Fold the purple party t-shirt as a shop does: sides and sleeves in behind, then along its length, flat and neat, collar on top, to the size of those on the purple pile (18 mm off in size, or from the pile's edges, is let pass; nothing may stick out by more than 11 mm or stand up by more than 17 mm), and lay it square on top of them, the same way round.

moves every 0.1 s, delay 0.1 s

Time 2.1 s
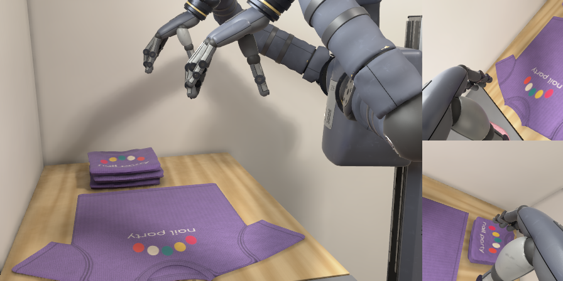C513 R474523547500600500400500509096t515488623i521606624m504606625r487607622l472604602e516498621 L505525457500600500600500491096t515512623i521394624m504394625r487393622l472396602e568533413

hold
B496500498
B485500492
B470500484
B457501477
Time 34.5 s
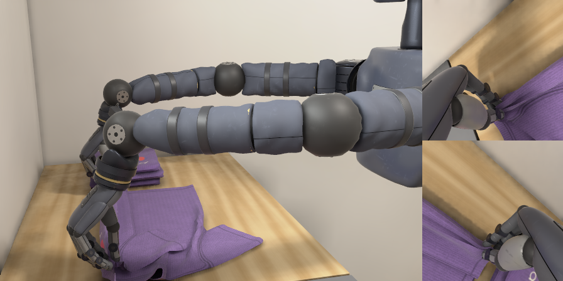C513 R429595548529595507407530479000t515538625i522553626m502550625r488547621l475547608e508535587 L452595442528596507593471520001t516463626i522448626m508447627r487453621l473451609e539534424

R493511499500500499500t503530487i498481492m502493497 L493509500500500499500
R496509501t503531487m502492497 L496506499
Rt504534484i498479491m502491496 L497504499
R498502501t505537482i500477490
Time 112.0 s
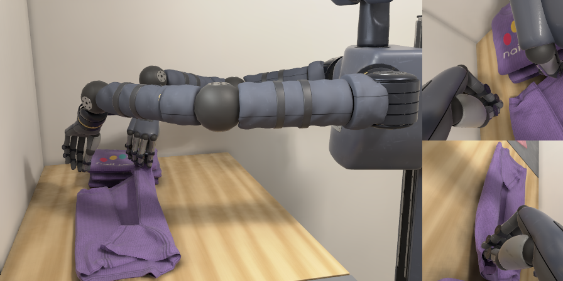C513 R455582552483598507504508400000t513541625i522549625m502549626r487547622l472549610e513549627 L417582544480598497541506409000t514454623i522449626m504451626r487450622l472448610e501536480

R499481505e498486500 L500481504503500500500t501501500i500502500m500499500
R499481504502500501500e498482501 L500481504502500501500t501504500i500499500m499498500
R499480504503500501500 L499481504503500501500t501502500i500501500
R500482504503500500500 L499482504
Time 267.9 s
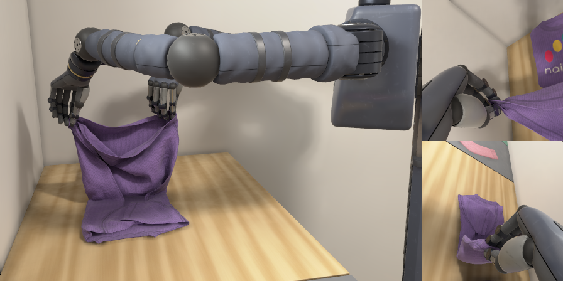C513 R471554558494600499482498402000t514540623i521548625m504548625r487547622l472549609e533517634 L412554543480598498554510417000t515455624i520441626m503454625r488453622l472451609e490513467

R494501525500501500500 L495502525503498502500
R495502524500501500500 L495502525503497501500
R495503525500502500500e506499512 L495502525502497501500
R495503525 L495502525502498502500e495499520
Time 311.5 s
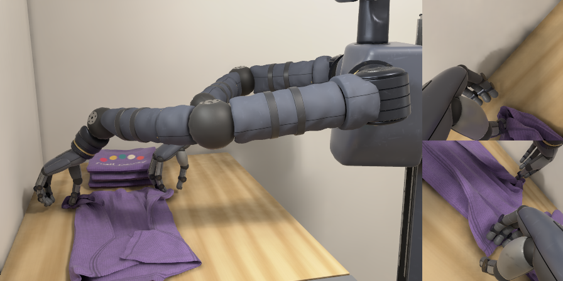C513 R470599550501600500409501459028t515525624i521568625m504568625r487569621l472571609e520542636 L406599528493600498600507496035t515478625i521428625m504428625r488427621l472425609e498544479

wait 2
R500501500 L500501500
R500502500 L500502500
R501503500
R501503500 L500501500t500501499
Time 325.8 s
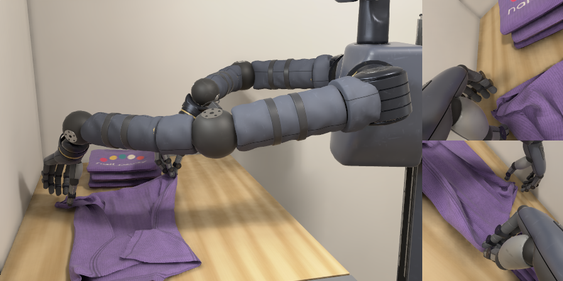C513 R471589551501600500409501459000t514541625i522550626m505550625r487547621l473549609e521538638 L409597530482598499550508414052t515487624i521419626m504420626r487419622l473417610e499548478

L503507501498500499500
L502507501498500499500
hold
L501501500
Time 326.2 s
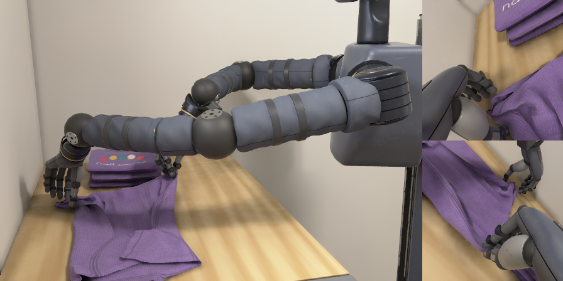C513 R471589551501600500409501459000t514541625i522550626m505550625r487547621l473549609e521538638 L409600531483599496550505414052t515487624i521419626m504420626r487419622l473417610e499549478

hold
hold
hold
hold
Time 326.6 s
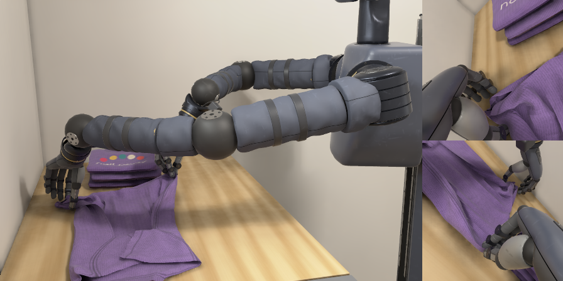C513 R471589551501600500409501459000t514541625i522550626m505550625r487547621l473549609e521538638 L410600530483598496550505414052t515487624i521419626m504420626r487419622l473417610e499549478

L500501500
L500502500
L500502500
L500502501
hold
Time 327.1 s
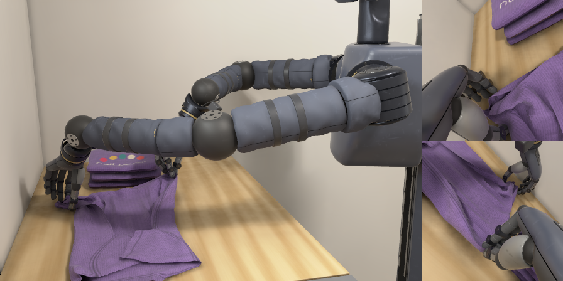C513 R471589551501600500409501459000t514541625i522550626m505550625r487547621l473549609e521538638 L409601530483598496550505414052t515487624i521419626m504420626r487419622l473417610e499550478

L500502500
hold
L500503500
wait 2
Lt501499501
Lt502498501
L500503499
Lt502498500
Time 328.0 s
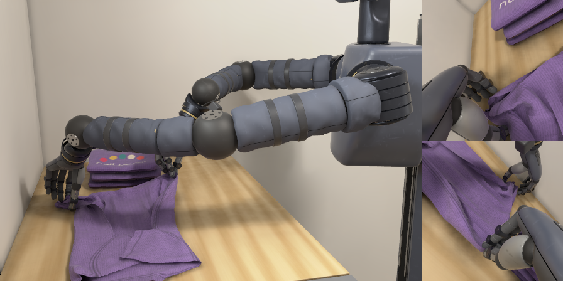C513 R471589551501600500409500459000t514541625i522550626m505550625r487547621l473549609e521538638 L410601531483598496550505413053t514487625i521419626m504420626r487419622l473417610e499550479

Lt501496500i500504500m500505500r500504500l500502500
Lt501495500i500505500m500506500r500505500l500503500
Li500506500m500506500r500505500l500503500
Lt501495500i500506500m500506500r500505500l500503500
Li500506500m500506500r500505500l500503500
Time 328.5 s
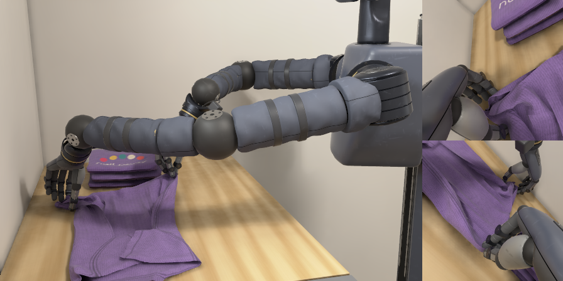C513 R471589551500600500409500459000t514541625i522550626m505550625r487547621l473549609e521538638 L410601530483598496550505414046t514486625i521424626m504425626r487423622l473420610e499550479

Lt501495500i500507500m500506500r500505500l500503500
Lt501494500i500507500m500506500r500505500l500503500
L499503500t501493500i500507500m500506500r500505500l500503500
Li500507499m500506499r500505500l500503500
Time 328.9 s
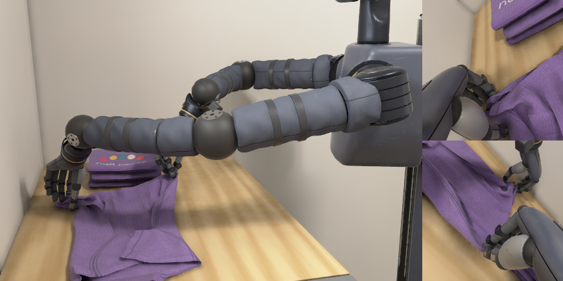C513 R471589551500600500409500459000t514541625i522550626m505550625r487547621l473549609e521538638 L410601530483598496550505414037t514485625i521433626m504433626r487430622l473424610e499550478

Lt501492499i500507499m500506499r500505500l500504500
Lt501492500i500506500m500506500r500505500
Lt501492499i500504500r500506500l500504500
Lt501492500i500505500m500505500r500506500l500505500
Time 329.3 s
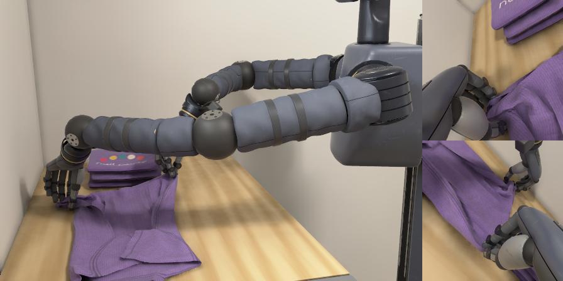C513 R471589551501600500409500459000t514541625i522550626m505550625r487547621l473549609e521538638 L410601530483598496550505414025t514481625i521440625m504440625r487436622l473428610e499550479

Lt501492500i500506500m500505500r500506500l500505500
Lt501493500i500505500m500505500r500506500l500506500
Lt501491499i500506499m500505499r500506500l500506500
Lt501491500i500506499m500506500r500506500l500506500
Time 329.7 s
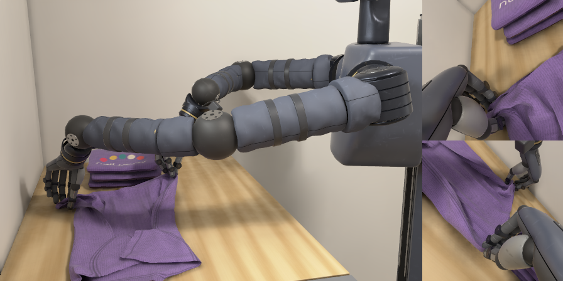C513 R471589551500600500409500459000t514541625i522550626m505550625r487547621l473549609e521538638 L410601530483598496550505414011t514473625i521447626m504447626r487444622l472435610e499550479

Lm500505500r500506500l500506500
Lt501491499r500505500l500506500
Lt501489499l500506499
Lt501491499i500501500l500507499
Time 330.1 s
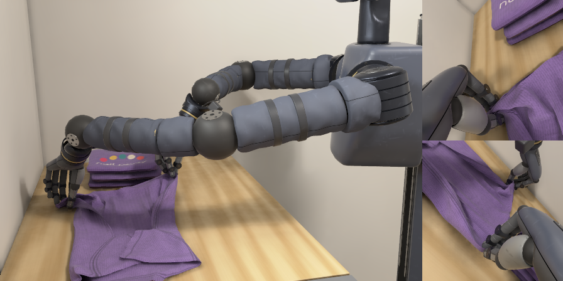C513 R471589551500600500409500459000t514541625i522550626m505550625r487547621l473549609e521538638 L410601531483598496550505414003t514469626i521451625m504451626r487451622l472443610e499550479

Lt502481494i499507497m500506497l501506500
Lt504469487i498515493m501509495
Lt505460482i497519491m501511494
Lm501511494
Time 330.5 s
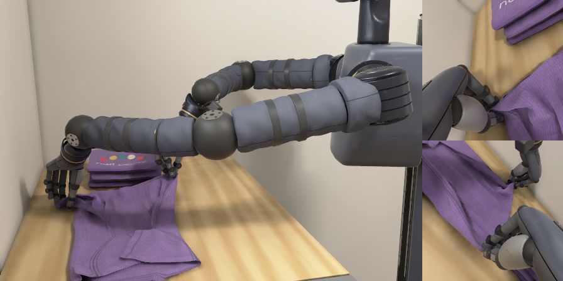C513 R471589551501600500409500459000t514541625i522550626m505550625r487547621l473549609e521538638 L410601531483598496550505414001t514467626i520452625m504451626r487453622l472450609e499550479

Lt506461482
L500503500
hold
hold
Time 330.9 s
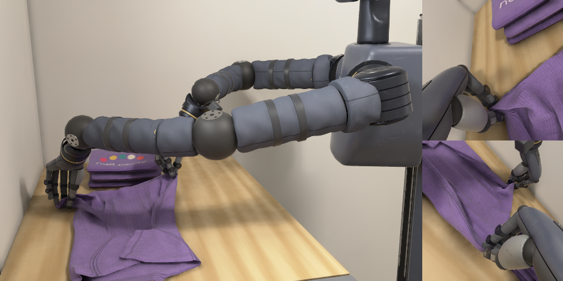C513 R471589551501600500409501459000t514541625i522550626m505550625r487547621l473549609e521538638 L409601530483598496550505414000t515466626i521451625m507451627r487453622l473451609e499550479

R500500500
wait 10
L500502501
L500499501
L500496501
L500492501
L500488502t503469487i498515493m498510494
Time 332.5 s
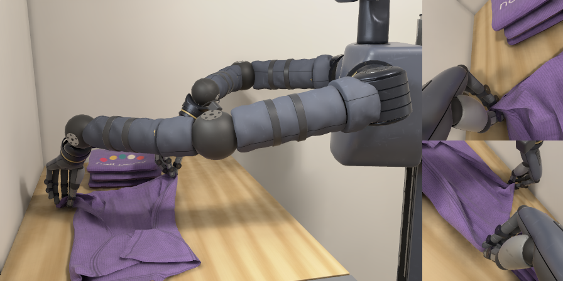C513 R471589551501600500409501459000t514541625i522550626m505550625r487547621l473549609e521538638 L409600531483599496550505413000t515466626i522451625m507451627r487453622l473451609e499549479

L500487502t502477492i498511495m497508496
L500487502t502479493i499511496m497507496
L500487502
L500488502
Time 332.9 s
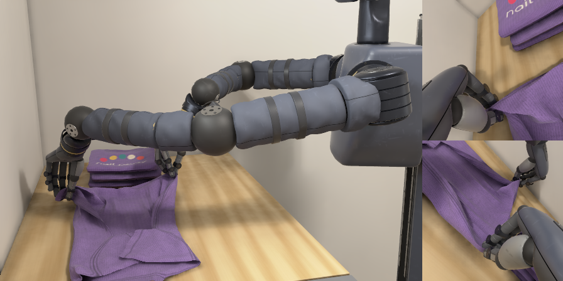C513 R471589551501600500409501459000t514541625i522550626m505550625r487547621l473549609e521538638 L409595532483598496550505414000t514466626i520450626m504451627r487453622l473451609e499547478

L500491501
L500493501
L500495501
hold
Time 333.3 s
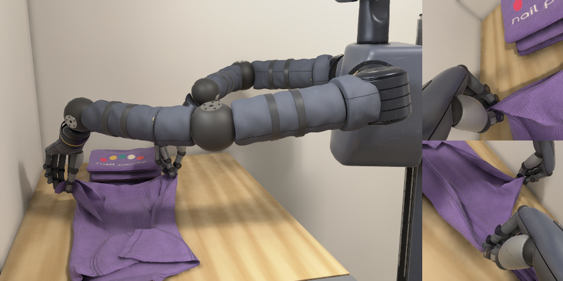C513 R471589551501600500409501459000t514541625i522550626m505550625r487547621l473549609e521538638 L409591532483598496550505414000t514466626i521450626m503451626r487453622l473451609e499545478

hold
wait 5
R501498501 L499498501
R502496503 L499496502501500501500
R503494504 L499493504501500502500
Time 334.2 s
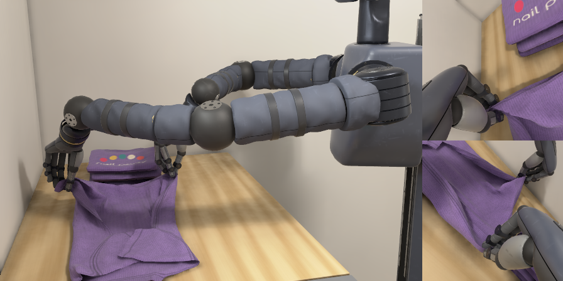C513 R471589551501600500409501459000t514541625i522550626m505550625r487547621l473549609e521538638 L409590532483598496550505414000t514466626i521450626m503451626r487453622l473451609e498545479

R504492505 L498491505501500503500
R504490507 L497489507501500504500
R504489508 L497488508502500504500
R505489508e504490508 L497488507502500504500
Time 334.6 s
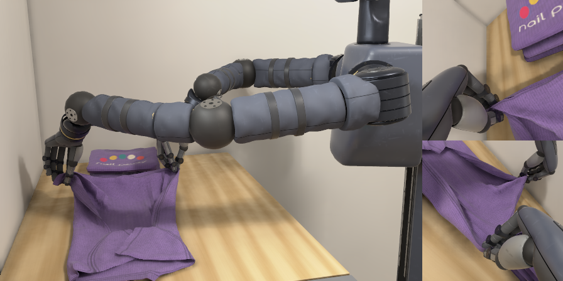C513 R473586554500600500409500459000t514541625i522550626m505550625r487547621l473549609e522536641 L408587535479598498550509414000t514466626i521450626m503451626r487453622l473451609e498544478

R506490507500501500500 L497488507501500504500
R505490507 L498489506501500503500
R504492506 L498491506501500502500
R502494504 L498493504501500502500
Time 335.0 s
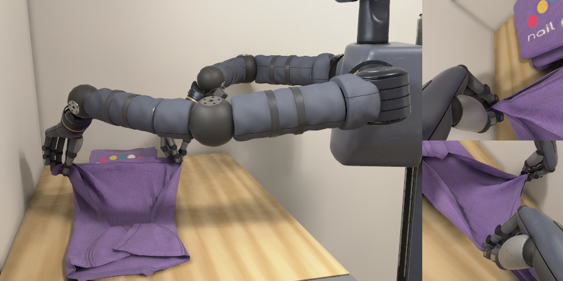C513 R475581557500600500408500460000t514541625i522550626m505550625r487547621l473549609e524533644 L407582538474597500549513414000t514466626i521450626m503451626r487453622l473451609e498543478

R501496502 L499495503501500502500
R501498501
hold
hold
